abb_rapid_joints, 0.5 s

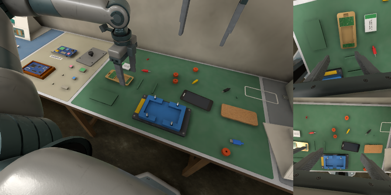R joints 115 1 -91 72 114 -96 72, 596 93 279, 0 0 -100, 0 -100 0, 128. L joints 117 62 -117 125 98 -80 -27, 481 334 83, 0 0 -100, 100 6 0, 86. Torso joints 577. Base. Camera 121 39 513, 54 30 -79, 48 -88 0
T_ROB_R: MoveAbsJ [114.7,1.4,-91.4,72.4,113.7,-96.5,72.1], vmax, fine, tool0;
T_ROB_R: g_MoveTo 128.0;
T_ROB_L: MoveAbsJ [116.5,61.8,-117.5,125.1,97.8,-79.8,-26.7], vmax, fine, tool0;
T_ROB_L: g_MoveTo 86.2;
Set_torso [576.9];
Set_base [0.0,0.0,0.0];

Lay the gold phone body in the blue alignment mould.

T_ROB_R: MoveAbsJ [114.7,1.5,-91.4,72.4,113.7,-96.5,72.1], vmax, fine, tool0;
T_ROB_L: MoveAbsJ [114.3,67.8,-119.6,116.0,94.6,-79.9,-42.5], vmax, fine, tool0;
